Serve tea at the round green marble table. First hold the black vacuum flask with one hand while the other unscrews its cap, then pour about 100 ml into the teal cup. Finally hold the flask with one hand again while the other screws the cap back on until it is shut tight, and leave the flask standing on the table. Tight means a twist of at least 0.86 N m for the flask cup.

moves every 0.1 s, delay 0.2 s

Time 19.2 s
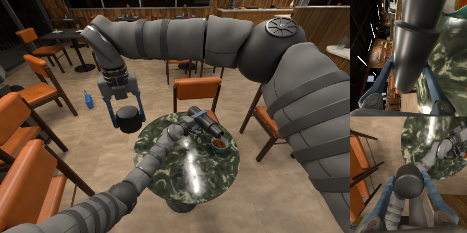C543 R459588339500600500594500533075e538521313 L541648407571523566489597477075e455628291

L499497498480500490500
L496495496480500490500
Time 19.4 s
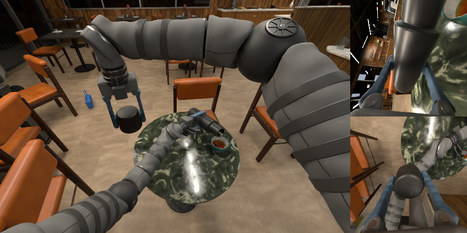C543 R459588339500600500594500533075e538521313 L541649407573527563495594466075e455627292

L493494494481501490500
L489493491481501490500
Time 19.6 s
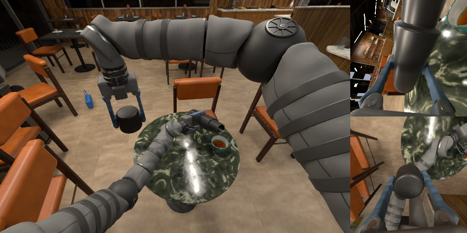C543 R459588339500600500594500533075e538521313 L541648407575530559501589454075e455626293

L484492487481501490500
L478490482481501490500e482508494
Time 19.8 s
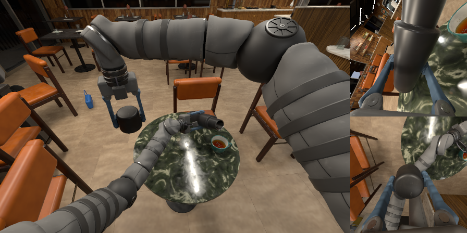C543 R459588339500600500594500533075e538521313 L539647405577532555507582443075e453626293

L471491478481501490500
L465490473481501490500
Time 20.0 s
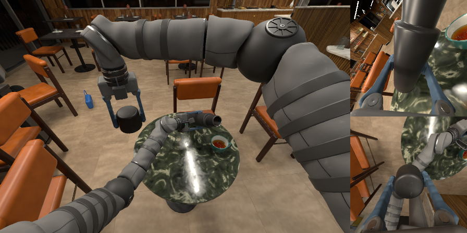C543 R459588339500600500594500533075e538521313 L535646402579534551511574433075e450627293

L460490469481501490500
L457490465482501490500
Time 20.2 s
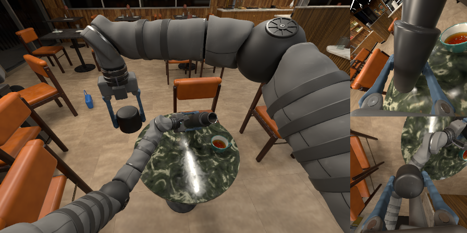C543 R459588339500600500594500533075e538521313 L531644399581535547514566427075e448628292

L455491464484501491500e464514476
L453493464486501492500
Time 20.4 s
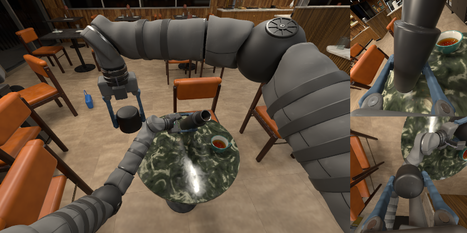C543 R459588339500600500594500533075e538521313 L522642392584535542519553418075e438632287

L453494464486501492500
L453495464487501492500
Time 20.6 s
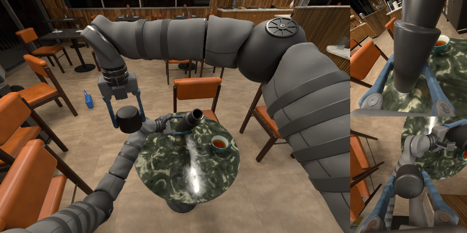C543 R459588339500600500594500533075e538521313 L513641385586534538521544413075e432635282

R501500500 L453495464487501493500e466507472
R503500503 L454497463488502493500
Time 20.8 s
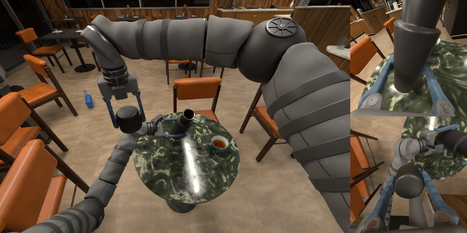C543 R459588339500600500594500533075e538521313 L505640379587533535523535409075e425636277

R505500507 L454499464488502493500
R510501515500501500500 L453502464488501493500
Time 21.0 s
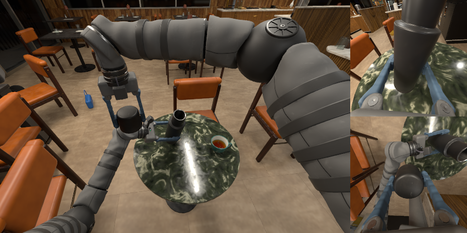C543 R459589340500600500594500533075e539521313 L496640372589532532524527407075e419637272

R514503521500502500500 L453504465487501493500
R517507524500503500500 L457507467487501493500e475500471
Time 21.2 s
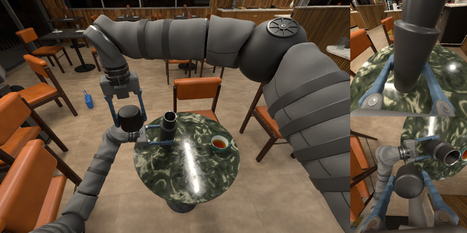C543 R460589342500600500594500533075e539521314 L488640366591530529524519405075e413638267

R516512524500503500500 L462510471488501493500
R512516518500503500500 L471514477491501495500
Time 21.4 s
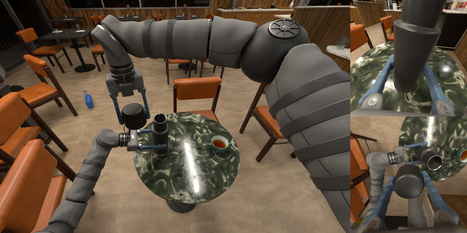C543 R463590346500600500595500531075e541522314 L480641360592529526525509404075e408638261

R508517512 L480515485495500497500
R504514506 L489513492
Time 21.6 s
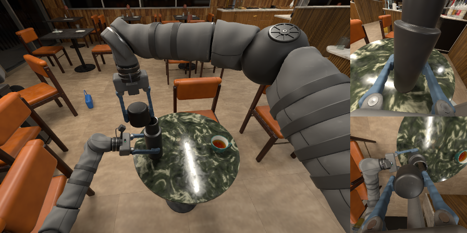C543 R466592350500600500596500529075e542524315 L474643355593527524524502403075e405638257

R502510503 L495509496
hold
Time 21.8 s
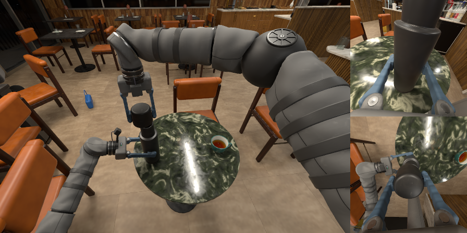C543 R467595352500600500596500529075e543526316 L472646353594526524525500403075e404638255

hold
hold
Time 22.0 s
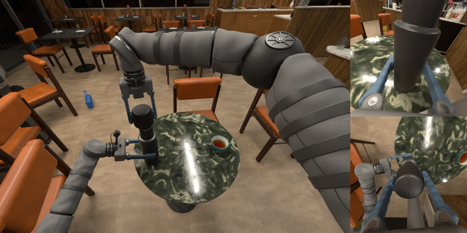C543 R467596352500600500596500529075e543526316 L471647353593526524525500403075e404638255

hold
hold
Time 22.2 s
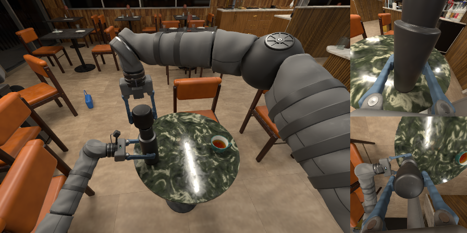C543 R467597352500600500596500529075e543527316 L471647353593526524525500403075e404638254

hold
R500504500500498500500
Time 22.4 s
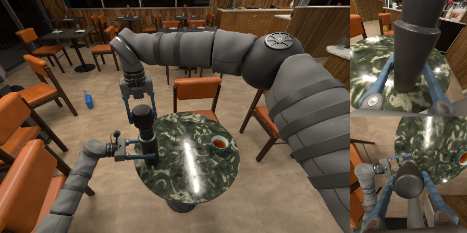C543 R467597352500600500596500529075e543527316 L471647353593526524525500403075e404638254

R500508500500496500500
R500515500500493500500
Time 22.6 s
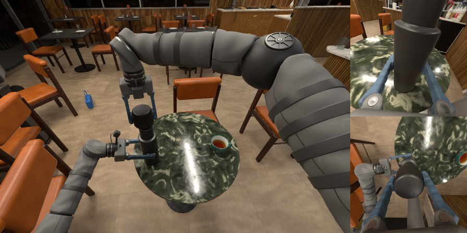C543 R467597352500600500596500529075e543527316 L471647353593526524525500403075e404638254

R500519500500491500500
R500522500500489500500
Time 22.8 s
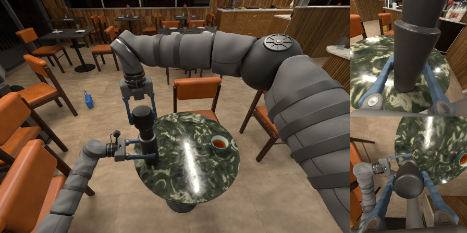C543 R467599352500600500594500533075e543528317 L471647353593526524525500403075e404638254

R500523499500488500500
R500528499500487500500
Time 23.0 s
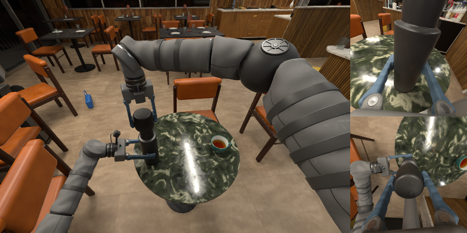C543 R467602352500600500592500539075e543530317 L471647353593526524525500403075e404638255

R500526500500488500500
R500521500500491500500
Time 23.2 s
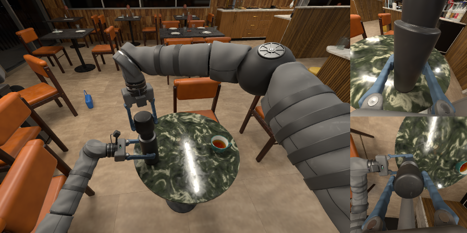C543 R467608352500600500589500546075e543533318 L471647353594526524525500403075e404638255

R500518500500494500500
R500512500
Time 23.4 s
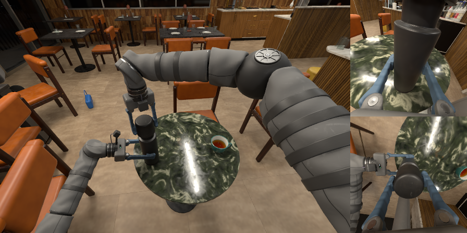C543 R467612352500600500585500552075e543535318 L471647353594526524525500403075e404638254

R500508500
hold
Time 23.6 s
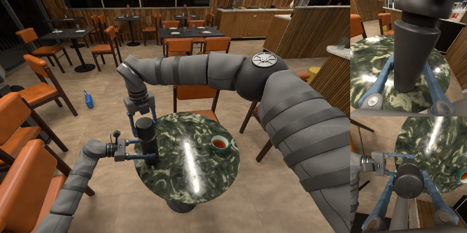C543 R467615352500600500584500554075e543536319 L471647353594526524525500403076e404638254

hold
hold
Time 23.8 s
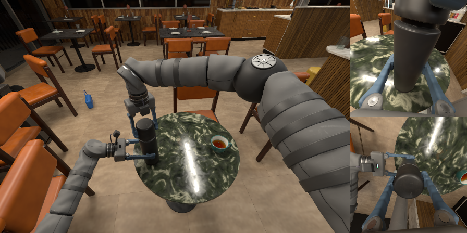C543 R467615352500600500584500554075e543537319 L471647353593526524525500403075e404638254

R500502500500509500500
R500502500500520500500
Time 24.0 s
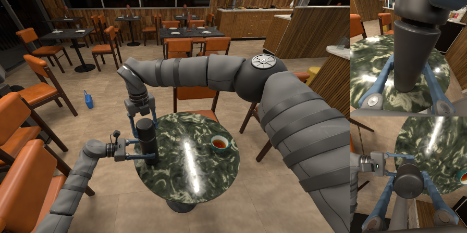C543 R467615352500600500584500554075e543537319 L471647353594526524525500403075e404638254

R500502500500537500500
R500502500500552500500
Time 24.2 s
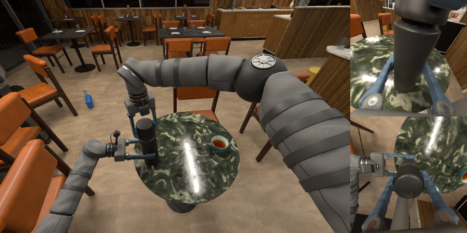C543 R467615352500600500589500546075e543537319 L471647353594526524524500403075e404638255

R500503500500561500500e502509502
R500503500500564500500 L500500500500500500500
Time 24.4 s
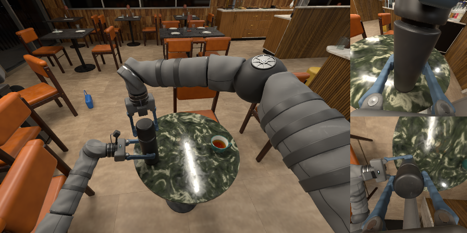C543 R467615352500600500598500518075e543537319 L471647353594526524524500403075e404638255

R500503500500565500500
R500503500500565500500
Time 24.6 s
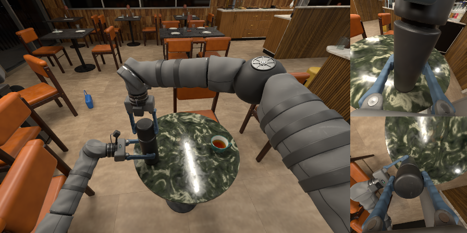C543 R467615352500600500599500489075e543538319 L471647353594526524524500403075e404638255

R500503500500565500500
R500503500500565500500 L500500500500499500500
